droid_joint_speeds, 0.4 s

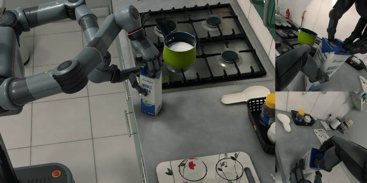R joints 109 44 -88 88 82 -105 119, 640 -98 232, 1 -1 -100, 52 -85 1, 29, tips 21 25 122, 26 69 124, 6 72 124, -15 70 121. L joints 91 34 -81 97 -153 80 -15, 636 -91 127, 66 -56 -50, -64 -76 0, 62, tips 15 -6 123, 27 -85 124, 6 -85 124, -16 -84 122. Torso joints 624. Camera 426 -1386 1379, 9 71 -70, 99 -15 -3

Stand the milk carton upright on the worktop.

[-0.10, 0.39, 0.08, 0.45, -0.24, 0.55, -0.81, 0.57, -0.012, -0.010, 0.002, 0.001, 0.006, 0.001, 0.000, 0.000, 0.000, 0.000, 0.004, 0.000, 0.00, 0.00, 0.00, 0.00, 0.00, 0.00, 0.00, 0.51, 0.000, 0.000, 0.000, 0.000, 0.000, 0.000, 0.000, 0.000, 0.000, 0.000, 0.000, 0.000, 0.000]
